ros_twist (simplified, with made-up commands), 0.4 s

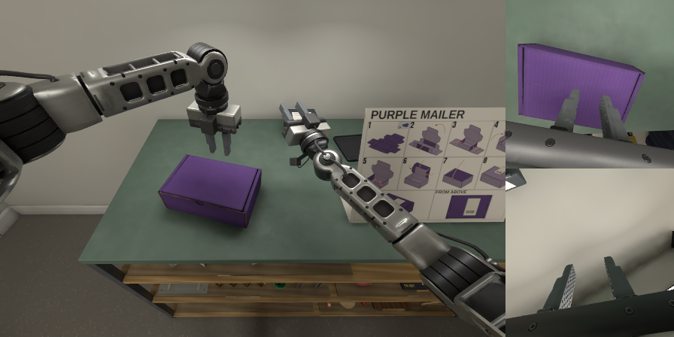R 658 -109 209, 93 31 19, -34 94 11, 42. L 532 85 163, 0 0 -100, -27 -96 0, 30. Base. Head 0 46. Camera 121 0 513, 70 0 -72, 0 -100 0

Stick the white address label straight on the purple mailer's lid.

right_twist: {linear: {x: 0.072, y: -0.089, z: -0.050}, angular: {x: 0.44, y: 0.42, z: -0.35}}
right_gripper: {position: 0.038}
left_twist: {linear: {x: 0.000, y: 0.000, z: 0.000}, angular: {x: 0.00, y: 0.00, z: 0.00}}
left_gripper: {position: 0.030}
cmd_vel: {linear: {x: 0.000, y: 0.000}, angular: {z: 0.000}}
head: {pan: 0.00, tilt: 0.00}
